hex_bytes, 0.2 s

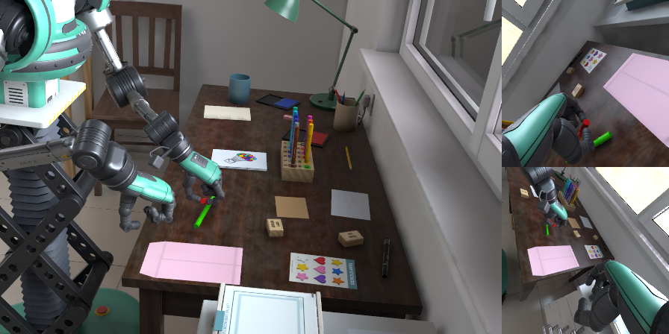R -145 580 888, 0 100 0, 80 0 60, 14, tips 18 26 107, 17 67 108, 7 44 74, -10 40 66, -21 39 60. L -57 713 1216, 5 99 15, -98 2 18, 3, tips 18 -32 106, 18 -58 108, 6 -43 72, -10 -41 65, -21 -39 58. Base. Camera 780, 3 44 90, 100 -8 0

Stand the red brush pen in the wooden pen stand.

800800800800800800D958008008008008008008008008008008008008008008006F47FF699804736801FA3800800800800800800800800800800800800800800800800800800
